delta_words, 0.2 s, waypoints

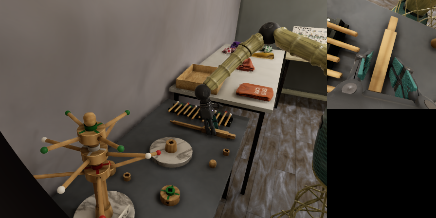R 293 725 1121, 32 94 -15, -41 0 -91, 54. Camera 756, 1 47 88, 100 -2 0

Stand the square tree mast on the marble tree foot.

R right 1 tipaway 0 close 40
